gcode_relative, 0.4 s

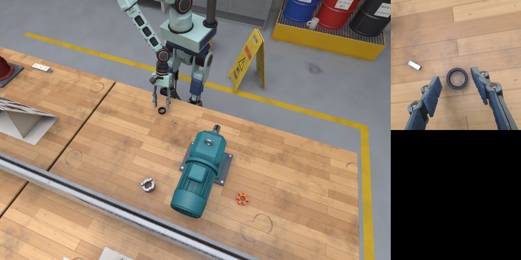R 444 135 53, 41 13 -90, 31 -95 0, 58. Base. Camera 979 696 1018, -44 -27 -86, -53 85 0

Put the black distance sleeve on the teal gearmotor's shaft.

G91 G1 X4.2 Y1.4 Z-24.7
